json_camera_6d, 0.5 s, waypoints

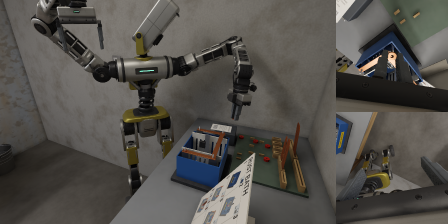R -300 -234 652, 2 92 39, -96 13 -25, 110. L 313 22 856, -6 93 37, 26 37 -89, 16. Base. Camera 601, -2 -92 -39
{"right": {"position": [-0.300, -0.234, 0.652], "rotation": [0.281, 0.373, -0.884, -0.959, 0.127, -0.252], "gripper": 0.110}, "left": {"position": [0.313, 0.022, 0.856], "rotation": [0.964, -0.038, 0.263, 0.258, 0.371, -0.892], "gripper": 0.016}, "base": [0.000, 0.000, 0.000]}

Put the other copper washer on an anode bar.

{"right": {"position": [-0.300, -0.234, 0.652], "rotation": [0.281, 0.373, -0.884, -0.959, 0.128, -0.252], "gripper": 0.110}, "left": {"position": [0.235, 0.015, 0.875], "rotation": [0.929, 0.209, -0.305, -0.363, 0.369, -0.855], "gripper": 0.000}, "base": [0.000, 0.000, 0.000]}
